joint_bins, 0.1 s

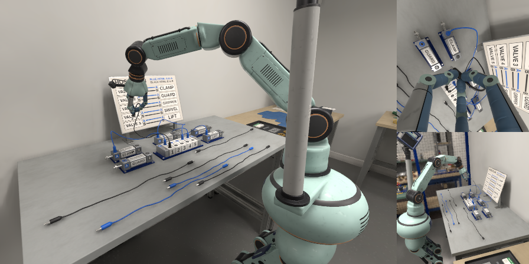R joints -39 35 63 -24 60 98, 566 365 1101, 40 -4 -92, 58 -76 29, 7, tips 0 -18 147, 8 1 143, -8 0 143. Torso joints 279. Base. Camera -249 714 1321, 69 -63 -36, -66 -75 3

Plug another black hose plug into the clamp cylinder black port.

128 136 124 113 128 129 0 128 128 128 128 128 128 128 128 128 128 128 128 128
